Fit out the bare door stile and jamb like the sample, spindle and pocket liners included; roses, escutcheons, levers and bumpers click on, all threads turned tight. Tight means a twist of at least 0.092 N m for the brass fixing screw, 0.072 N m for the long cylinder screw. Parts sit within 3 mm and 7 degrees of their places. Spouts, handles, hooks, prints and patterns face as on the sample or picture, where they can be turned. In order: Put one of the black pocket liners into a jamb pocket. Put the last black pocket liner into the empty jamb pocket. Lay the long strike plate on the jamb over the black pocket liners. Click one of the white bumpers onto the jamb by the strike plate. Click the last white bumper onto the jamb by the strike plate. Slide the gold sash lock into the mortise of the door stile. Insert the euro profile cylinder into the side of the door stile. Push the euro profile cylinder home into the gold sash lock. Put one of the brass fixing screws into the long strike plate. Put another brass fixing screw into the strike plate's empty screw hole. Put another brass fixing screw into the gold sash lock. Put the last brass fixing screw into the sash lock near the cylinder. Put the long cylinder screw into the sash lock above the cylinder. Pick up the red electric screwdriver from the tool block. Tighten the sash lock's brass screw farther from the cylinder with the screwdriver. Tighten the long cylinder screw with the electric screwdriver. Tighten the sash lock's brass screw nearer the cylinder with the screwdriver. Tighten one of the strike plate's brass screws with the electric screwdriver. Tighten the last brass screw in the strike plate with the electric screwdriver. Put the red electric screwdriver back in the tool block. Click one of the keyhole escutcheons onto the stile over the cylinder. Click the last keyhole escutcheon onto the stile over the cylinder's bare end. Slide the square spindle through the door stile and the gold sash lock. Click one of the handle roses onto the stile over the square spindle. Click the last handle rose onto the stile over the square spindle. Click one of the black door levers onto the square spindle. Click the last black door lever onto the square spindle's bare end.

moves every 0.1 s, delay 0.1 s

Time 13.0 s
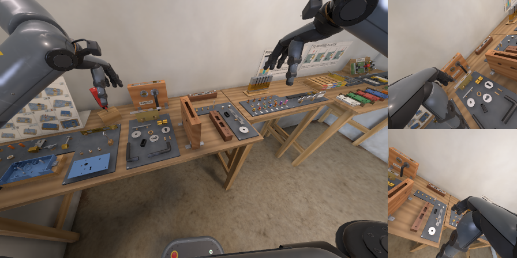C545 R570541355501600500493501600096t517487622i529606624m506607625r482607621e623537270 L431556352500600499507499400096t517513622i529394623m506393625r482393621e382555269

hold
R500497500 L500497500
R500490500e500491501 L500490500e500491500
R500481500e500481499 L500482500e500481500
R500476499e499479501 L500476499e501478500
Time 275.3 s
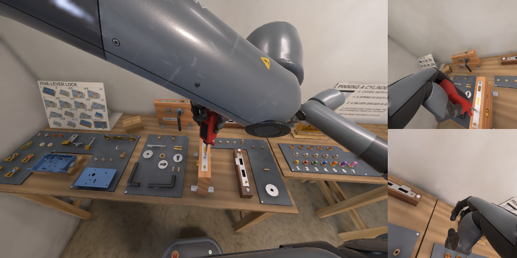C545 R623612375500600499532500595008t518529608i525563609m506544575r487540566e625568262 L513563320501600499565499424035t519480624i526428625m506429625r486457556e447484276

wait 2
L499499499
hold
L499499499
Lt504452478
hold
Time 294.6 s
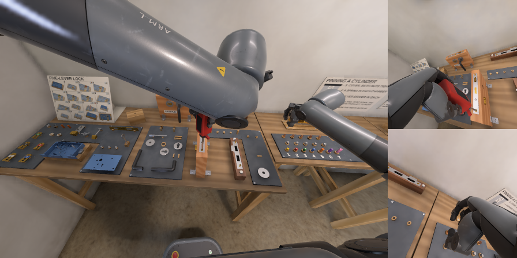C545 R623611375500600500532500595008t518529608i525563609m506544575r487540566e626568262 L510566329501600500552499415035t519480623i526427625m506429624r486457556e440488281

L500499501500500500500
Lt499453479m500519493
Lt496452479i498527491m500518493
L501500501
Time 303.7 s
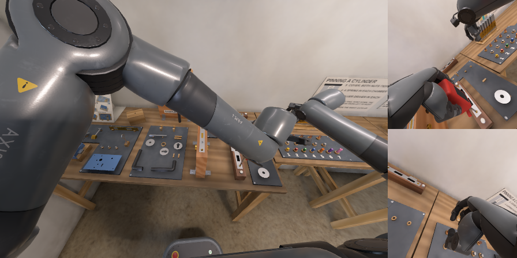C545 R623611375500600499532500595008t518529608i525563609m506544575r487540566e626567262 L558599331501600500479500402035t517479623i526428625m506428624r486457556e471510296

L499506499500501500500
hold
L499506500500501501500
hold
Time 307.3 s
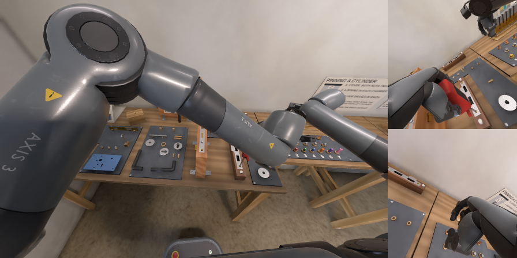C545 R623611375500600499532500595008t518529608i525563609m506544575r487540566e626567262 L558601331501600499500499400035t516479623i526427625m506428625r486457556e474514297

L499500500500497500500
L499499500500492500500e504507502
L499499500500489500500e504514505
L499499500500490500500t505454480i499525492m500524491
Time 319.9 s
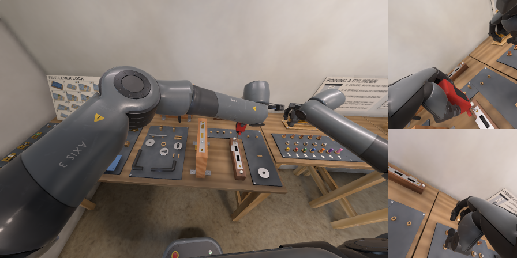C545 R623611375500600499532500595008t518529608i525563609m506544575r487540566e625567262 L559601367500600499483499401035t515479623i526427624m506427625r486457556e474533304

hold
hold
L499493500
L499486500e499490498
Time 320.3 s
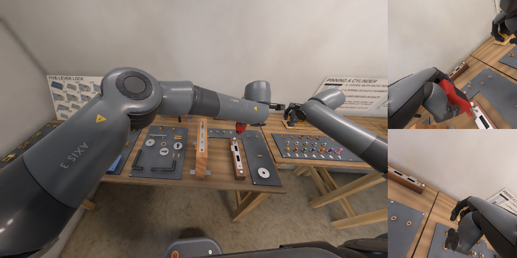C545 R623611375500600499532500595008t518529608i525563609m506544575r487540566e625567262 L559601367501600499485499401035t515479623i526428624m506427625r486457556e474533304

L500479500e498488497
L500476499e499488497
L500478499
L500483499t508454480
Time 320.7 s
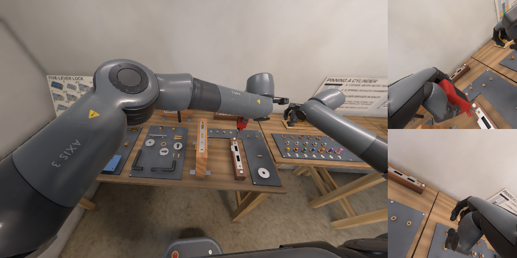C545 R623611375500600499532501595008t518529608i525563609m506544575r487540566e625567261 L559595367500600499485499401035t515479623i526428624m506427625r486457556e474529303

L500491499
hold
hold
B501500499
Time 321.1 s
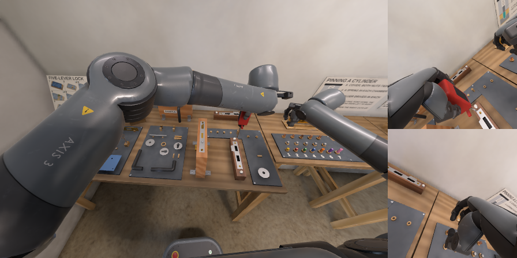C545 R623611375500600499532501595008t518529608i525563609m506544575r487540566e625567262 L559590367500600499485499401035t515479623i526427624m506428625r486457556e473527302

B510500494
B524500485
B538499475
R501504505 Lt508454480 B543499471
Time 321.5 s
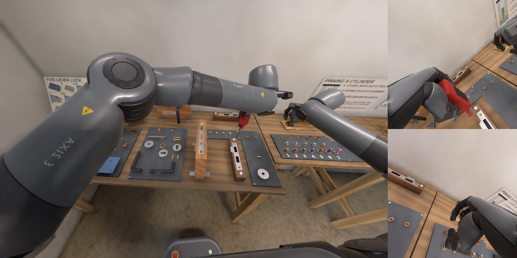C544 R623610376500600500532500595008t518529608i525563609m506544575r487540566e626568264 L559589367500600500485500401035t515479623i526427624m506428625r486457556e474527305

L501502505 B539499475
B526500485
R499495495
hold
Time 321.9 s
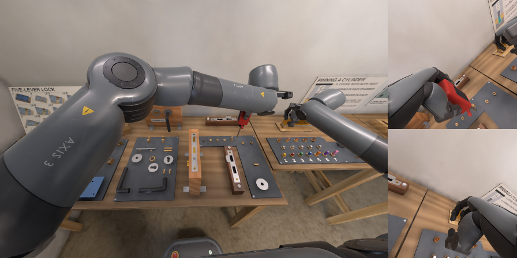C545 R623613374500600498532501595008t518529608i525563609m506544575r487540566e625567258 L559591366500600498485498401035t516479623i526427624m506428625r486457556e473527299

L497493489
hold
hold
hold
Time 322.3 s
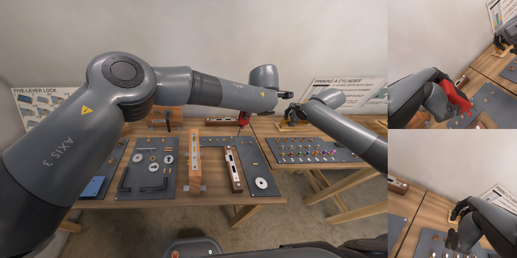C544 R624610376500600500532500595008t518529608i525563609m506544575r487540566e626567264 L559589367500600500485500401035t516479623i526427624m506428625r486457556e474527305

hold
hold
hold
R499498497
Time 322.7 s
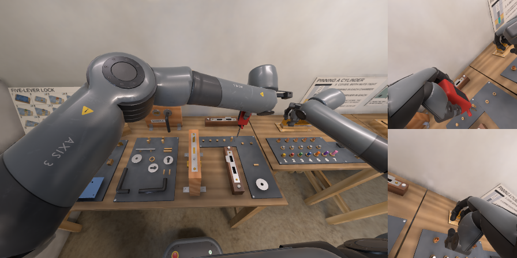C545 R623612375500600499532501595008t518529608i525563609m506544575r487540566e625567261 L559590367500600499485499401035t516479623i526427624m506428625r486457556e473527301

L497499501t508454480
L489500504500499500500
L479499505500498500500
R499498499 L466497505500497500500
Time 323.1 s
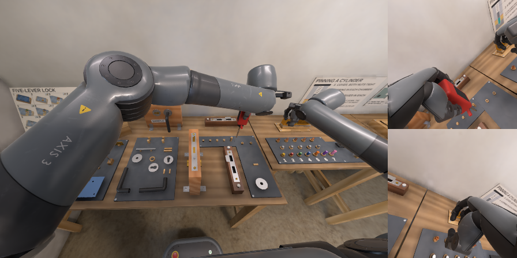C545 R623612375500600499532501595008t518529608i525563609m506544575r487540566e625567261 L557590367500600499485499401035t518479623i526427624m506428625r486457556e471526303

L456497505500495500500e465488505
L449497507500495500500e460487503
L447497508499495500500e458488501
L445497509499494500500e458490499
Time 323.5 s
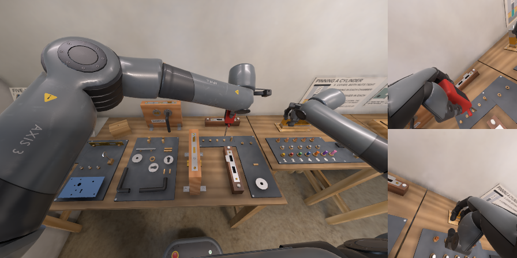C545 R623611375500600499532500595008t518529608i525563609m506544575r487540566e625567262 L543590369500600499491499400035t518479623i526427624m506428625r486457556e457522305

L445497509500494500500e459492497
L445498509500495500500e461494495
L446497508500495501500e463494492
L445498508499494501500e465495491
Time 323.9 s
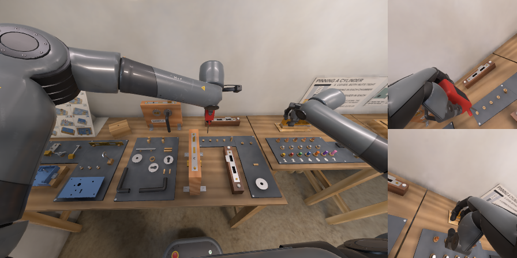C545 R623611375500600499532501595008t518529608i525563609m506544575r487540566e625567262 L517589374501600499500499400035t518479623i526427624m506428625r486457556e439518304

L446497509499494500500e465497489
L446497509500495500500e466498488
L446497509500495500500e468499487
L445497508500494500500e470499486
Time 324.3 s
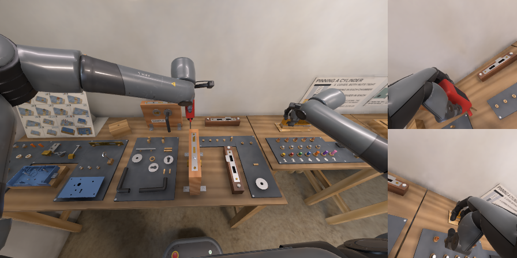C545 R623611375500600499532501595008t518529608i525563609m506544575r487540566e625567262 L493588378501600499508499400035t518479623i526427624m506428625r486457556e424517299

L445498508500494501500e472500485
L446497508500495501500e474501485
L446497509500495500500t505453479e476502485
L446497509500494500500e478502485
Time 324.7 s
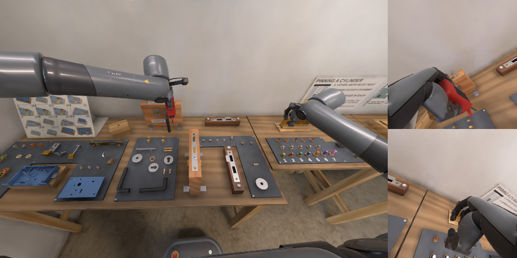C545 R624611375500600499532501595008t518529608i525563609m506544575r487540566e626567262 L470588381500600499516499401035t518479623i526427624m506428625r486457556e411517293

L446497509500494500500e481502486
L446497509500494500500e482503487
L446498508500494501500e484504487
L446497508500495501500e486503488
